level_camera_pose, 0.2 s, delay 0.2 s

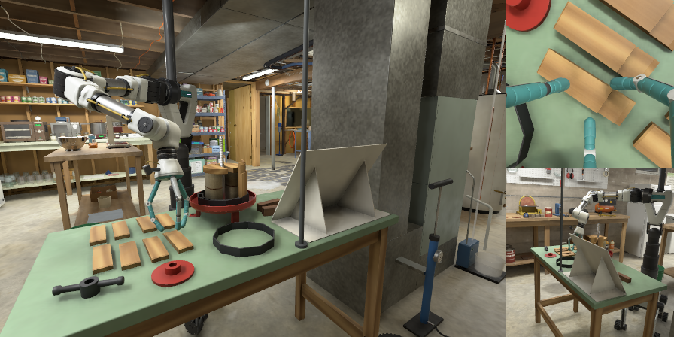R -241 299 704, 12 95 -27, -57 29 77, 57, tips 0 -35 199, 31 17 199, -30 18 199. Base. Camera 342, 0 18 98, 100 1 0
R440575426512595473443529577057t500500500i500500500m500500500 B500500500

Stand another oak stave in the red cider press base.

R440580426512595473443529577057
